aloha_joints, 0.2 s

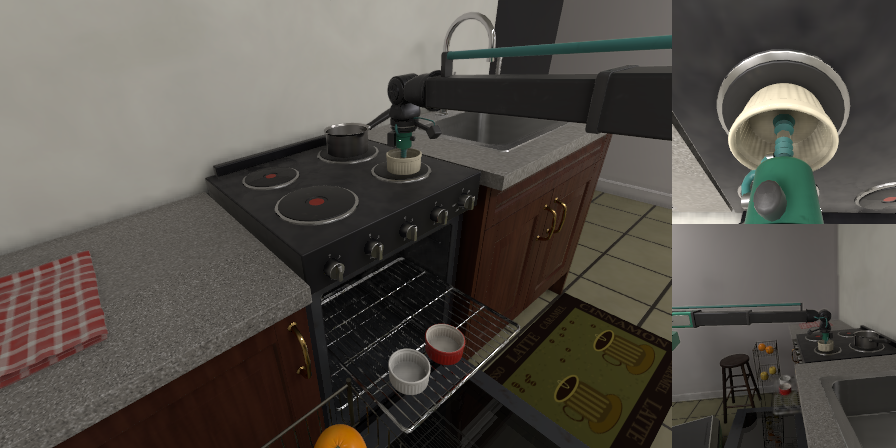R joints 23 87 302 306 0 -87 -23, 1053 -416 928, 0 0 -100, 0 100 0, 0. Torso joints 687. Camera 654 378 1266, 55 -67 -50, -80 -60 -8
[0.393, 1.511, 0.302, 0.306, 0.000, -1.510, -0.393, 0.00, 0.687]

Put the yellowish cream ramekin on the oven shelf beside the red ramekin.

[0.393, 1.526, 0.299, 0.303, 0.000, -1.525, -0.393, 0.00, 0.687]
